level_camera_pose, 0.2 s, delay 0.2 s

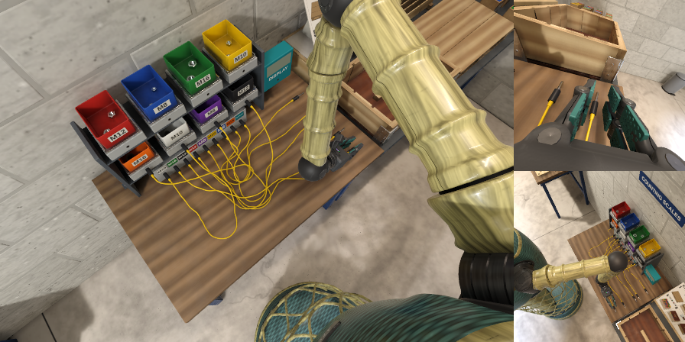R 317 925 499, 71 45 54, 61 0 -79, 25. Camera 984, -2 92 40, 100 2 0
R579731375571545554561500421025

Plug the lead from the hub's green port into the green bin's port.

R581737376572545553559500419025
